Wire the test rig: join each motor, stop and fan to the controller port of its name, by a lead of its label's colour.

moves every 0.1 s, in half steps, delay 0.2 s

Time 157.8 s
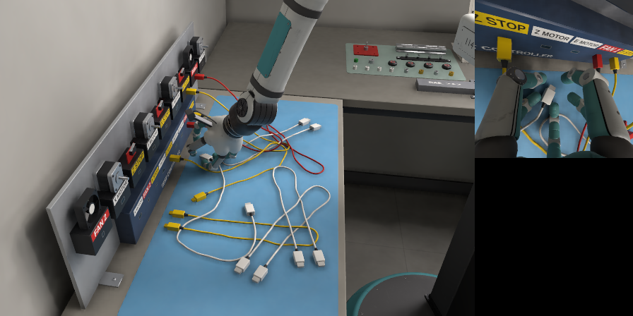C536 R478663485449574543579520558048t500468646i530490647m519526647r482526646l470490646e555525456

R500502502r498500501l498501500
Rl497501500
Rt500502500i497501499m498498500r500498500l501502500
R502506500t500506500i493502499m496495500r502495500l505503500
R504506498t500509500i490503500m495492500r504492500l509504501
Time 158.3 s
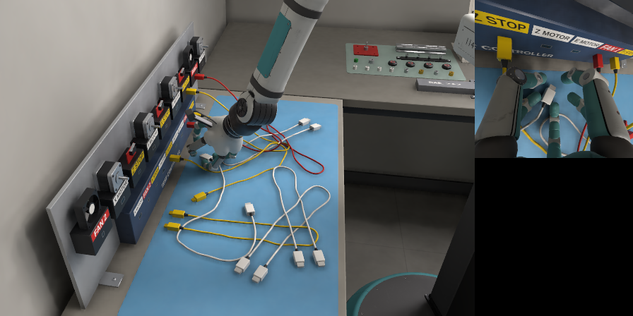C536 R478664485449574543579520558048t500468646i530490647m519526647r482526646l471490646e555525456

R502506498t500511500i489503500m494491500r505490500l510504500
R500506500t500511500i489503500m493490500r505489500l510504500
R500504500t500505500i498501499m497496499r499496499l502502499
R502504500t500508496i488504494m492490494r505487494l513506494
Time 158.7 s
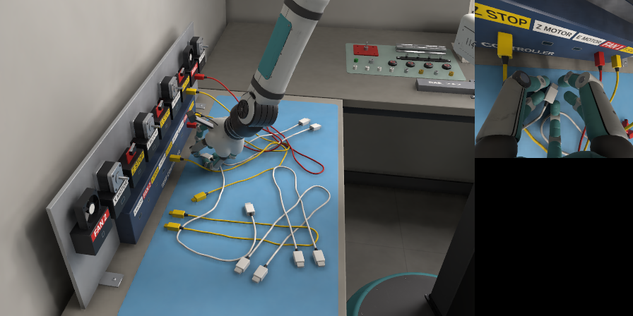C536 R479665485449574544579520558033t500477647i522493647m514520647r487523647l478492647e555526456

R502504498t500515491i478507486m486482486r511477486l524511485
R502504498t500521486i470510479m482476479r516470478l532514477
Rt500516490i478507483m485480482r513473480l527516479
R502500500i481506485
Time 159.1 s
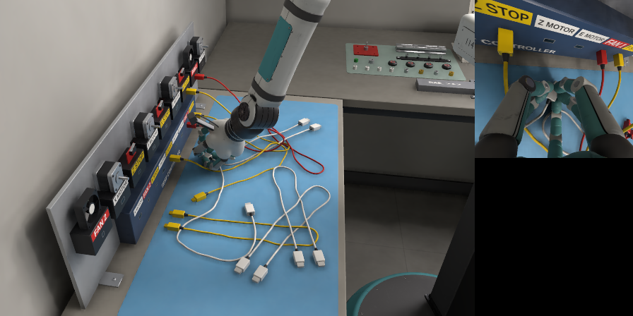C536 R479666484449574544579520558010t500489642i508498641m506509643r495516644l487489645e555527455

R502502500t500513491i483505486r510475482
R502500500
R502496500
R502490500
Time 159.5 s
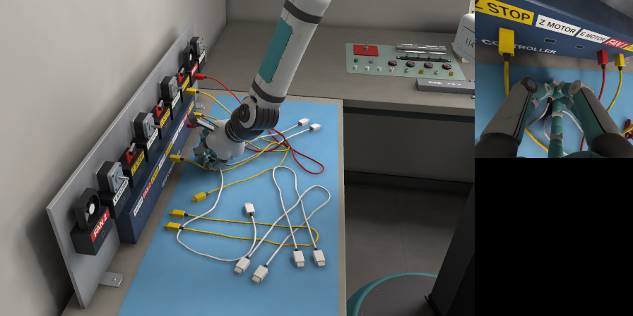C536 R479666484449574544579520558009t500491642i505499640m507509643r497516643l488489645e555527455

R502480500t500509494i487503491m488484487r507479487l520515485
R502472500t500507496i490502494m490487490r505482490l517514488
R502470502
R502474502r505481489l518514487
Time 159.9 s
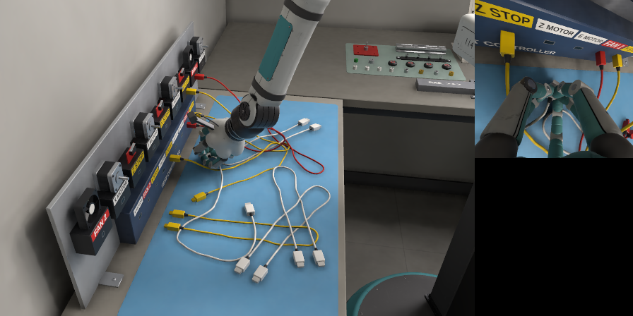C536 R479664484449574543579520558009t500491642i505499640m507509643r497516644l488489645e555525455

hold
R502494500
hold
hold
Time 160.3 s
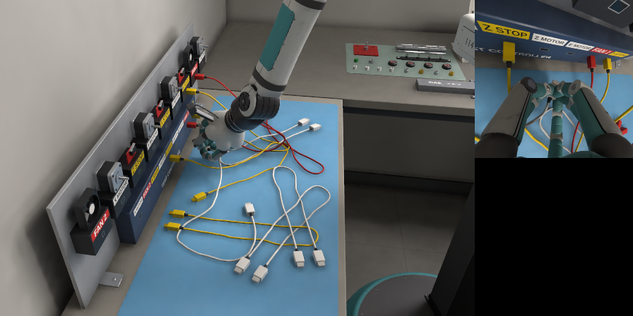C536 R479659484449574543579520558009t500490643i506499641m507509643r497516644l488489645e556521455

R504480500507486505500
R502462500515470510500
R498462498517462514500
R494476495514458518500
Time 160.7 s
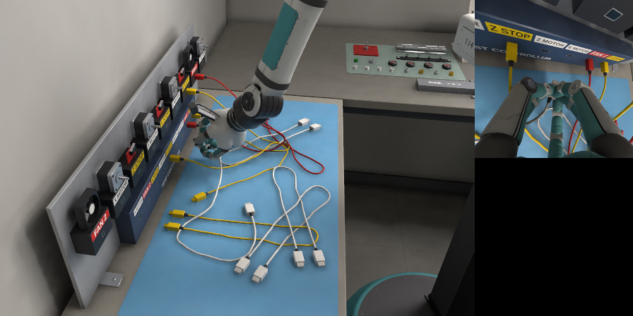C536 R479657484444571542574520564009t500490643i506499641m507509643r497516644l488489645e557520456

R488492497508458521500t500510494i486504490m489485487r507479486l521515484
R482508496500456520500t500512492i484505488m487482485r509477484l523516482
R476520497496464518500t500514490i482505485m485480482r510474481l526517479
R472526501497478512500
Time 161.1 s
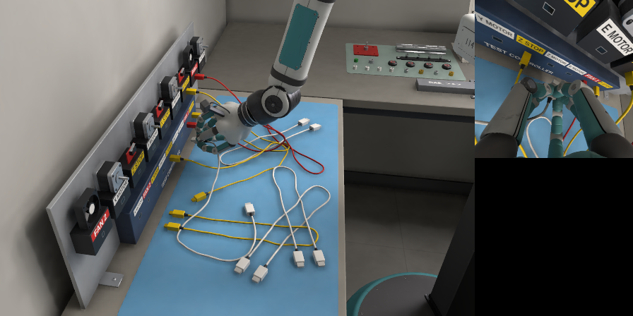C536 R477652483425559528548521585009t500490642i506499641m507509643r497516644l488489645e557518460

R477520503499488506500
R490508501
Rt500513491
R502498500498500502500
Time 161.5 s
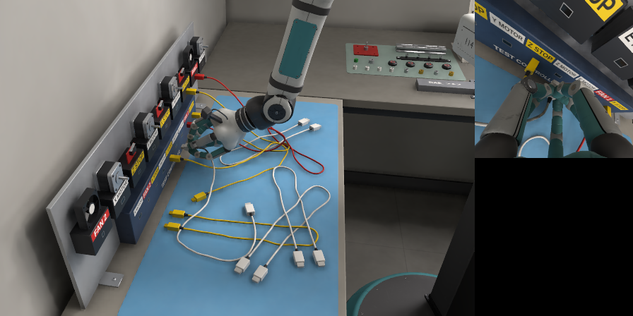C536 R471657482417554515533526591008t500491642i505499640m507509643r497516644l488489645e556526467

hold
R502498502
hold
R498496502502502502500
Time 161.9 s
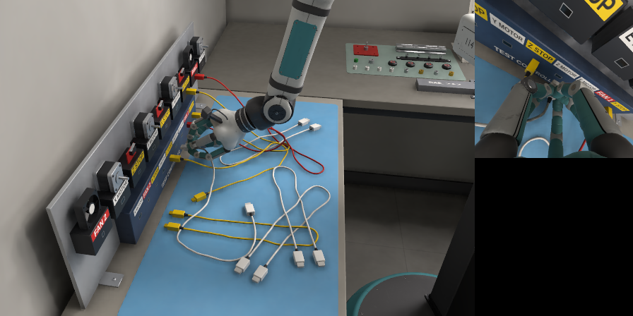C536 R471657482417554514533527591008t500491642i505499640m507509643r497515644l488489645e556527467

R492498503502502504500
R488498503
R490498503500502502500
R494498501
R496498500
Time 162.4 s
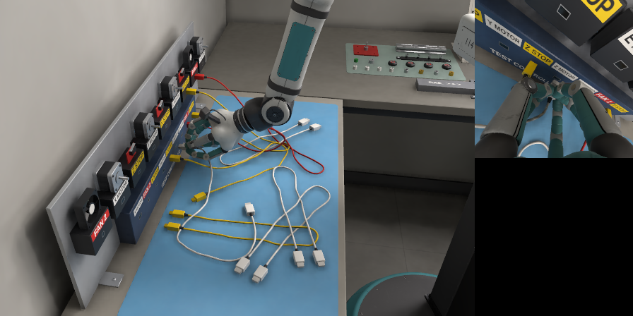C536 R469657483416552516533527590008t500491642i505499640m507509643r497515644l488489645e556528467

R494496501
R492498501i483505486
R492498501
R494498501
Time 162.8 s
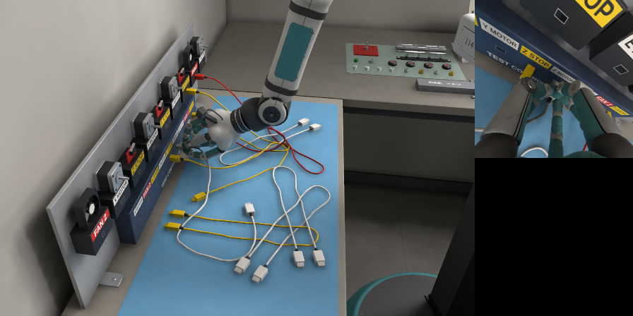C536 R468657483416552516534527590008t500491642i505499640m507509643r498515644l489489645e555529467

Rl525518479
hold
hold
Rt500520484i475507476m481473471r514468470l533521467
R492500503t500521483i473508474m479472469r515466468l534522465
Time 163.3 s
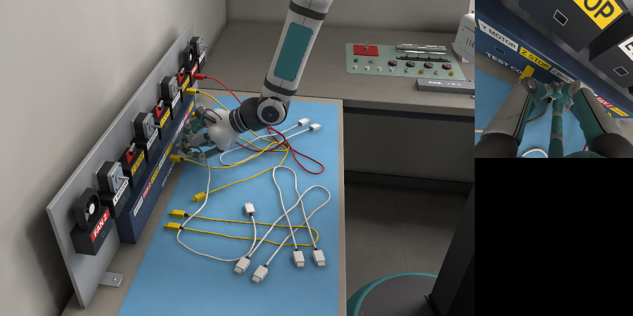C536 R467657483416552516534527590008t500491642i505499640m507509643r498515644l489489645e555529467

Rt500522482i473508473m479472467r516466467l534522464
R490500503i475507475r515466468
R488500503
R486500502
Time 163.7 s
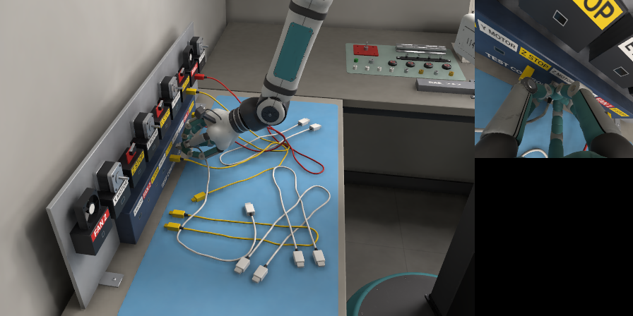C536 R467657483416552516534527590008t500491642i503500639m507509643r498515643l489489644e555529467

hold
R488500503
R490500503
R496498502m479471467
Rl534522465
R498500502
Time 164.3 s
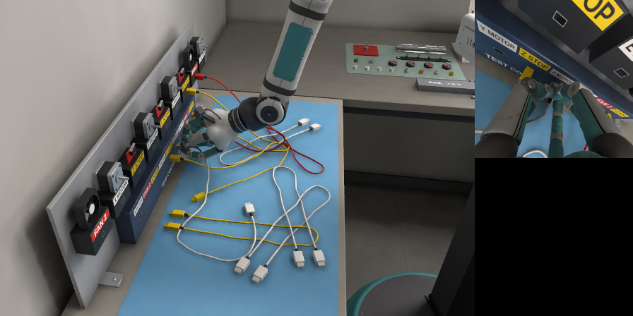C536 R467657483416552516534527590008t500491642i503500639m507509643r498515643l489489644e555529467

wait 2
R496498502t500520485i477506478m480473470r513468471l532521468
Rt500515489i483504485m484477478r509473479l526519476
Rt500510494i489503492m488482485r506478486l520517484
R498498502t500507496i492501495m490486489r503481489l517515487
R500498502501500506500t500505497i494501496m491489491r502483491l514514489
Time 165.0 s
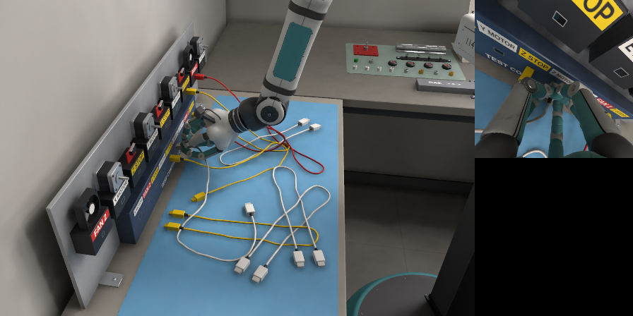C536 R467657483416552516534527590008t500491642i503500639m507509643r498515643l489489645e555529467

R500498502503500512500t500504498i496500498m492491493r502485493l513512491
R500500502502500516500t500504498i497500498m493491494r501486494l512512492
R502498502502500518500t500503498i497500499m493492494r502488494l512511492
R504496500502500516500t500498500i503498501m497497497r499492496l506509495
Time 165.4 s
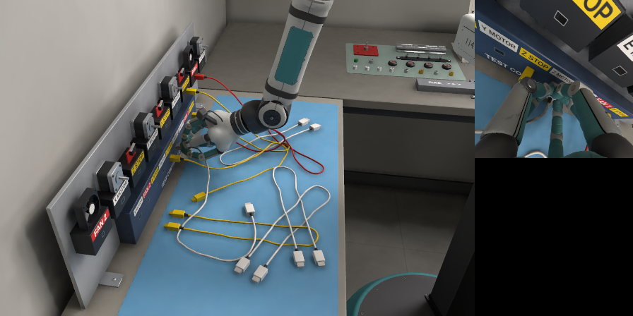C536 R467657483414547517532528590009t500490643i504499640m508509644r497516644l488489645e555530467

R504494500503500512500t500489502i514495504m504507500r492501500l494504499
R504492500501500508500t500483503i522492506m508514502r487507502l486502501
R506494501t500485503i520494506m508513503r487508503l485502501
R508498501500500504500i513496503r490507502l488501501
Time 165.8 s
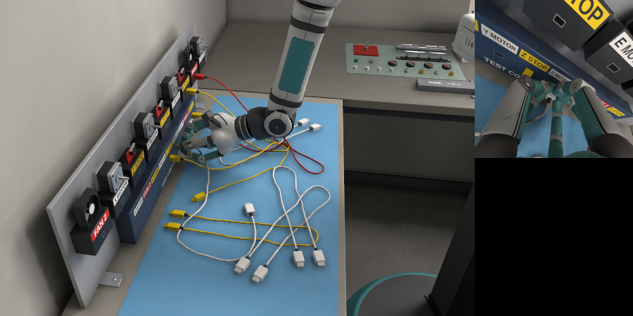C536 R467656483409538517530529591019t500483644i511496642m510512644r494518645l484489646e554534467

R510500499501498506500m503504501r494503501l491501500
R514502498503498508500r498500500
R518502498503498510500t500502500i498500500m499498500r501498500l501501500
R516504500503496512500t500505500i496501500m497496500r504496500l505500500
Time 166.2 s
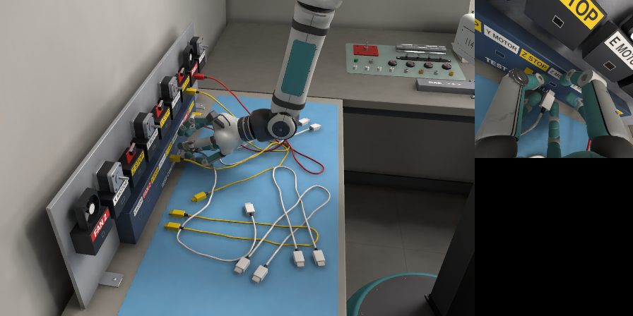C536 R468656483408535517528530591043t500471646i528491646m517523647r482525647l469491646e554536467

R514508500503496512500m497496500r504496500l509501500
R508508499503498510500t500504500i496502500m498497500r504495500l505501500
R506504499503498508500i497501500l504501500
R504500500t500502499i497501499m498497499r502497498l502501499
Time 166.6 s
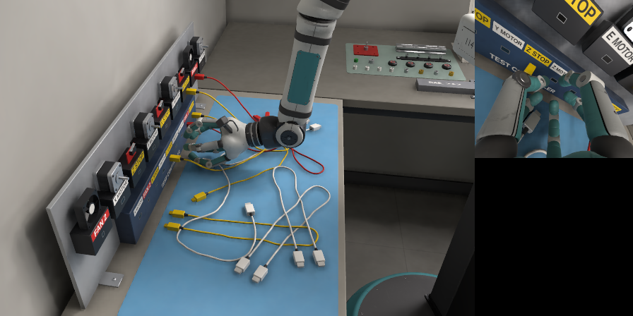C536 R471657482405527515523530592034t500475647i524492646m514520647r485521647l474492647e554540468

Rt500506498i493502497m495493496r505493496l507502497
Rt500500501i499500500m500499500r499500500l502501500
Rt500498501i501500501m501502501r499502501l500500501
Rt500497501
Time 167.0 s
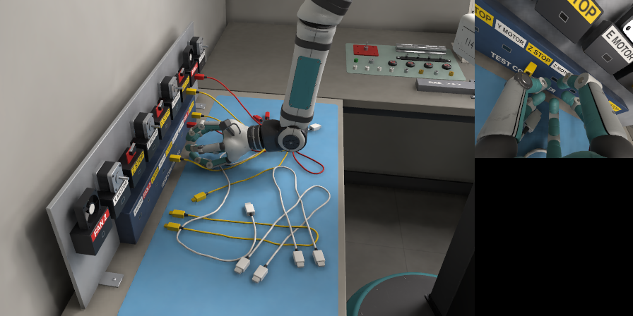C536 R472657482404524515522530593023t500480645i519494645m511516645r489516645l479493645e554543469

hold
R506496499497504494500
R513490495494512481500
R517486492491516473500
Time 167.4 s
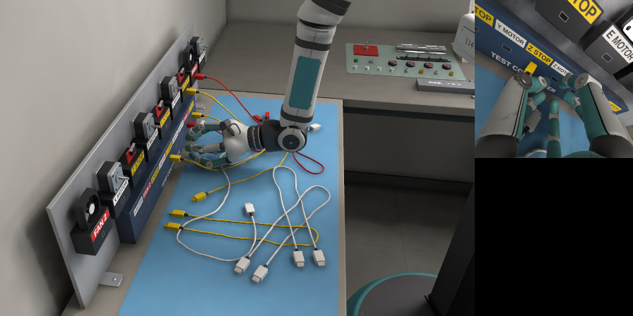C536 R472657482405526516523530592029t500477647i521493646m513518646r487519646l478493646e554542468

R519486490490516469500
R517490492490516469500t500496500i504498500m503503500r497503500l496499500
R513492493492518469500t500493500i507497500m505506500r495506500l493498500
R509494493492518469500t500491500i509497500m506507500r494507500l492497500
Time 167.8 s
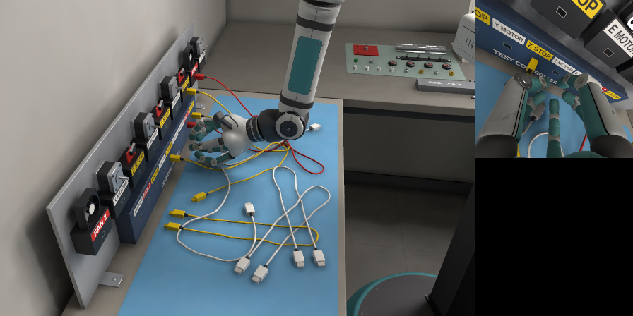C536 R475656481413544523538530587030t500477647i521493646m513519646r487519646l478493646e555531464

R505496493489518471500t500494500
R503500494489518471500m502503500
R500502498492516469500
R498500496493512475500l499500500
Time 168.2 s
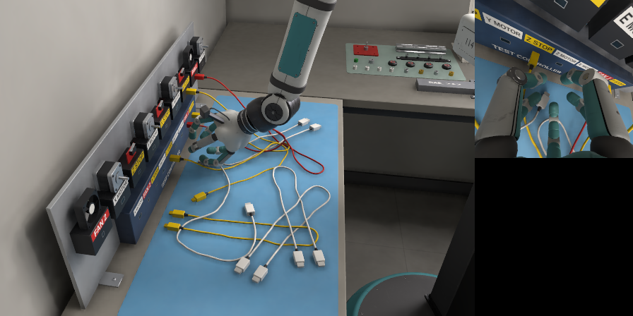C536 R477656479429564529556526579047t500468647i530490646m519525646r481525646l471490646e556521459

hold
R502498500498502498500
R504498502
hold
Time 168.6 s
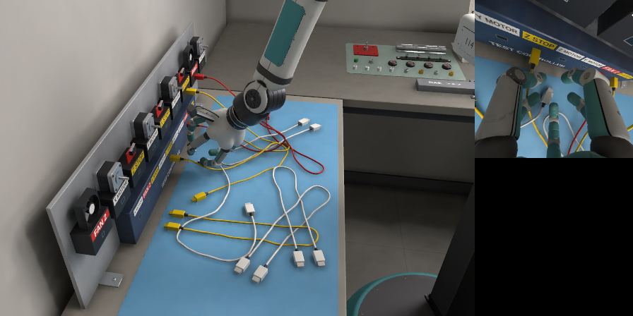C536 R477657478441574531564520574049t500468647i531490646m519526646r481526646l469490646e557518457

R504504504
R507514511500498500500
R509520513
R505522509500498500500
R502522502
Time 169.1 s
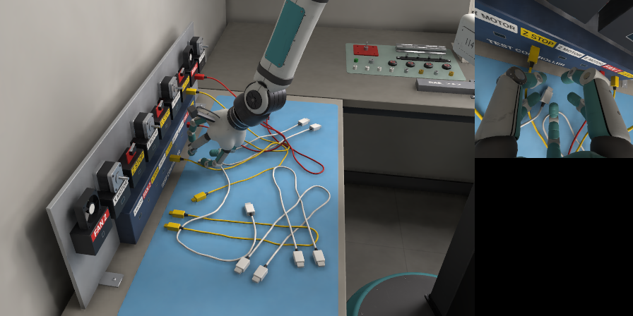C536 R478658479441574531564521574049t500468647i531490646m519526646r481526646l469490646e557519458

R502520500
R504514500t500503500i497501500m498498500r502498500l502501500
R504508498t500507500i494502500m496495500r504495500l505503500
R504508498t500510500i491503500m494492500r505493501l507504501
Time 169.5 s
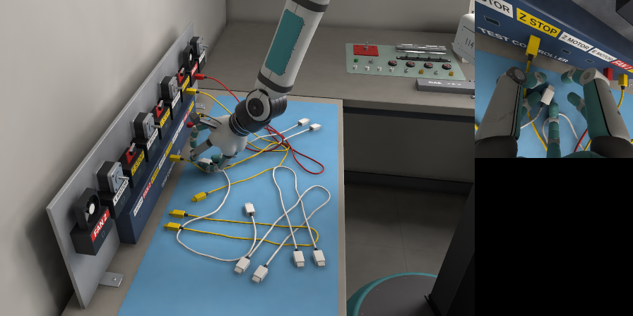C536 R478663480440574530563521574049t500468647i531490646m519526646r481526646l471489646e556523459

R504508500t500511500i489504500m493491500r505491500l508505501
R504506500t500511500i489504500m493490500r505489500l509505501
R502506500t500505500i493502500m497496500r505489500l504504500
R502506500t500505500i495502500m497495500r497498500l498502500
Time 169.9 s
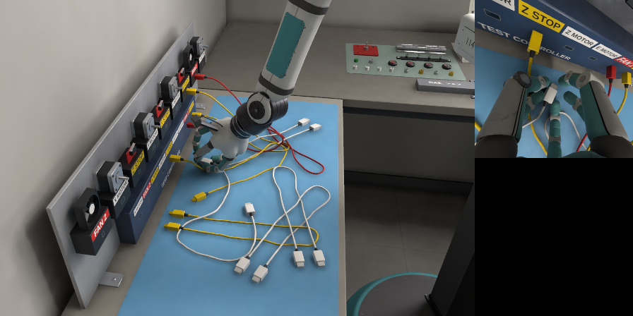C536 R479664480441575530564520574032t500477647i523493647m514519647r487523647l479491647e556524458

R502504498t500503499i496501498m497496498r500493497l505506497
R502506498t500510495i486504492m491488492r506485491l515510492
Rt500517490i477507484m486480484r512475484l525513484
Rt500520486i474509479m484478479r514470478l529516477
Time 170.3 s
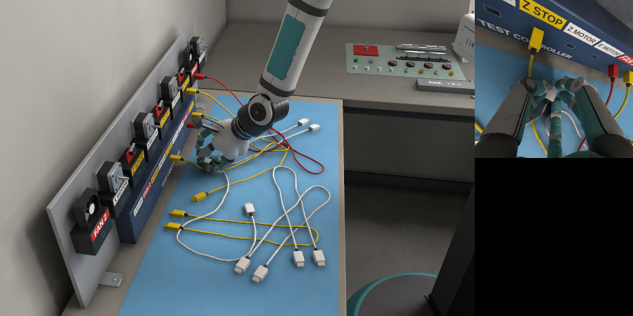C536 R479665480441575530564520574017t500486646i514496646m508512646r492519647l484490646e555524458

R500502502t500517488i477507482
R500500502
R502496502i480506484r511473480l526517479
R500488502
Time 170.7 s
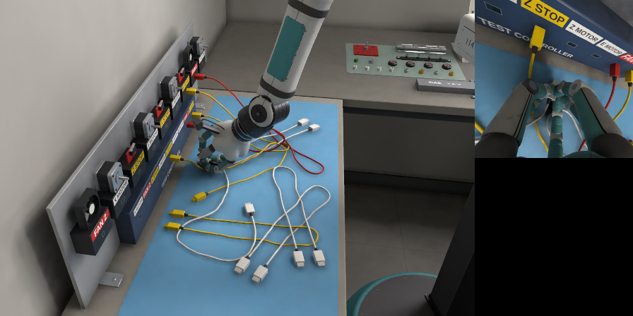C536 R480666480440574530563520574008t500491643i507499641m507509644r497516644l488489645e555525458

R502478500
R502472500
R502470500
R502474500
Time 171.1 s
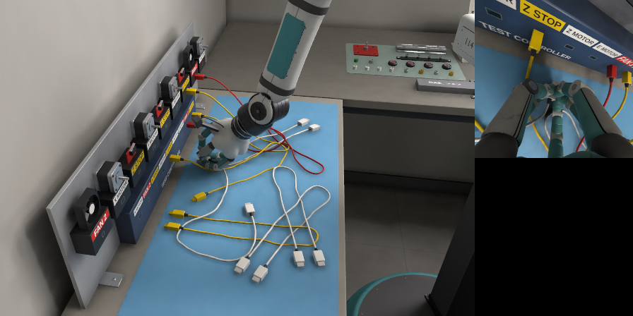C536 R479664480440574530563520575008t500491643i506499641m507509644r497516644l489489645e556523458

hold
hold
hold
R500474504505488509500
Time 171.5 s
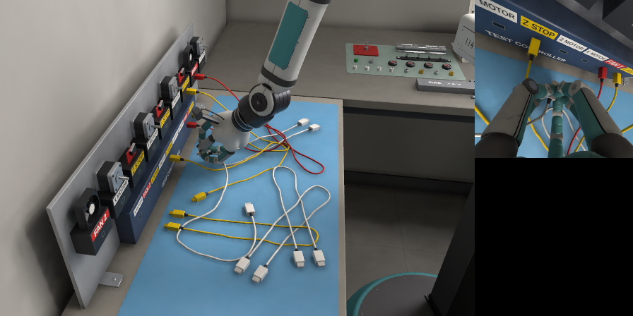C536 R480659480440574530563520575008t500491643i506499641m507509644r497516644l489489645e557519458

R497454506512478519500
R487468511511470527500
R474496513506466531500
R466516512501474524500
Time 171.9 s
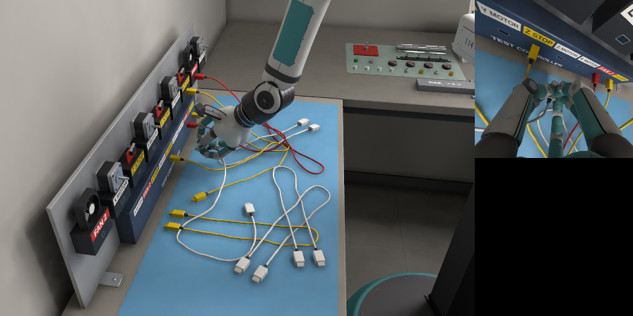C536 R479654480433569528556521580008t500491643i506499641m507509644r497516644l489489645e558516459

R467522510498486514500
R479516506499494506500
hold
R502498500
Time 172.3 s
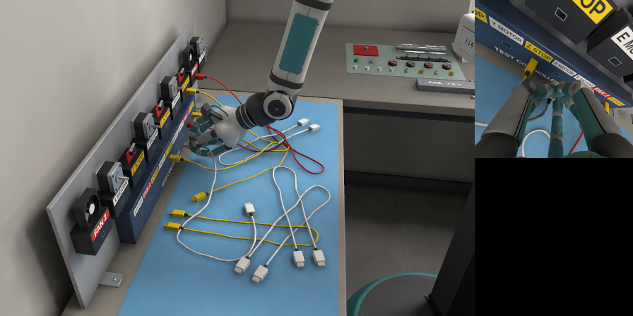C536 R472656482419556516536527589008t500491643i506499641m507509644r497516644l489489645e556524466

hold
hold
R496498502
R490498503
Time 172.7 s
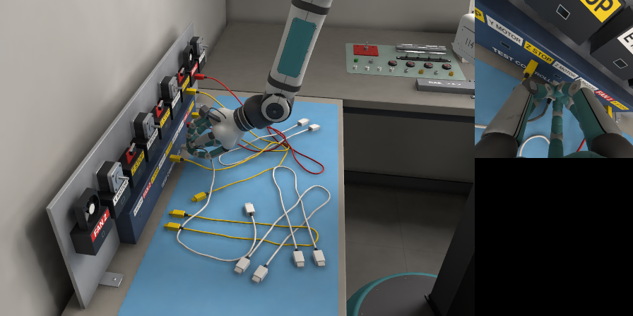C536 R471656482418555516535527590008t500491643i506499641m507509644r497516644l489489645e556526467

R488498503
R490498503
R494498501
R496498502500500502500
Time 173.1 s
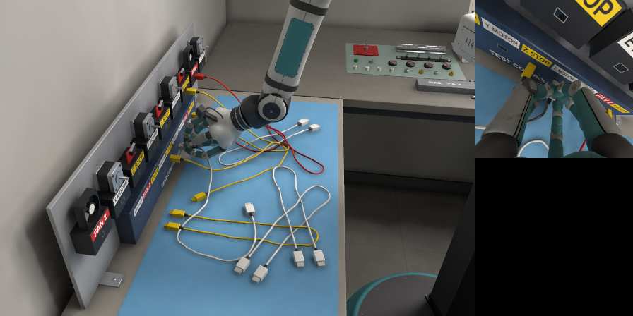C536 R469656483418555516535527590008t500491643i506499641m507509644r497516644l489489645e556527467

R494498501
R492498503
hold
R494498501
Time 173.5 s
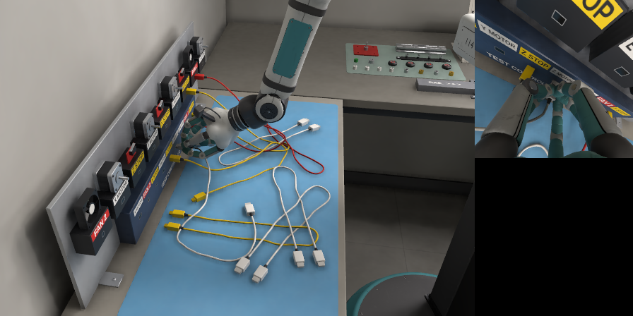C536 R467657483418555516535527590008t500491643i506499641m506509644r498516644l489489645e556527467

hold
hold
R492500503t500519486i475507479m482475475r513469475l530519473
R488500503t500529474i465510461m476466456r520460456l540524453
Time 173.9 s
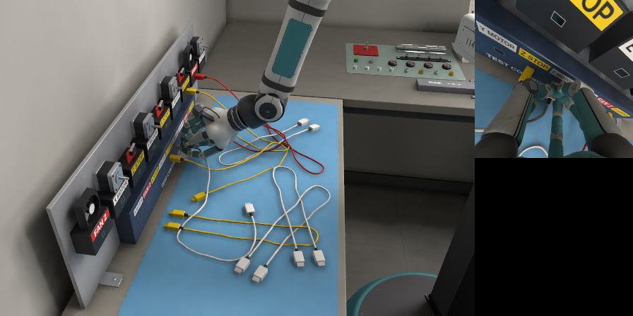C536 R467657483418555516535527590008t500491643i506499641m506509644r498516644l489489645e556528467

R483500504t500530472i464510458m475465453r520460453l541524450
R481502504i466510459m474465452l539525451
R477502505i468509461
R475502505
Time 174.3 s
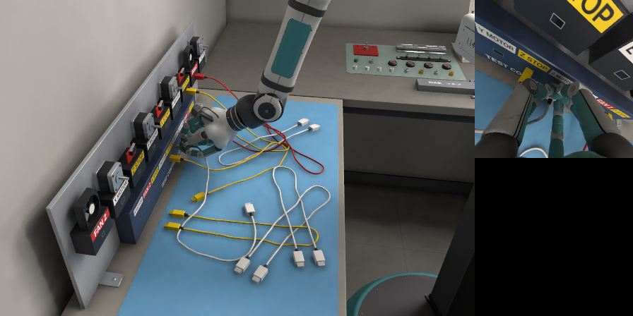C536 R466656483418555516535527590008t500492643i503500639m507509644r500515643l492489644e556528467

R475504505
hold
hold
R492502503t500527476i471508467m475466458r517462459l535524458
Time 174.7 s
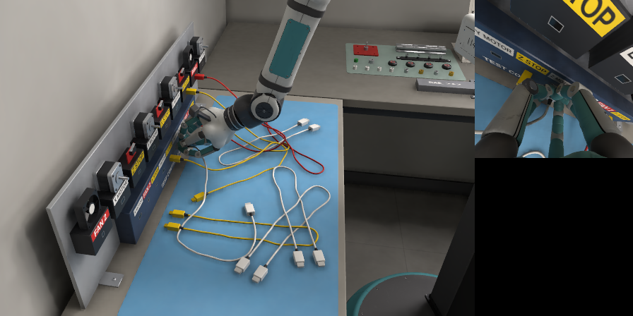C536 R465656483418555516535527590008t500492642i502501639m507509644r500516643l492489643e555529467

R500500502t500525479i473507471m476468462r516463464l534523463
Rt500524481i474507474m477469465r515465467l532522466
R500500502t500523482i475506476m478470467r514466469l531522468
Rt500522483i476506477m478471469r513466470l530521469
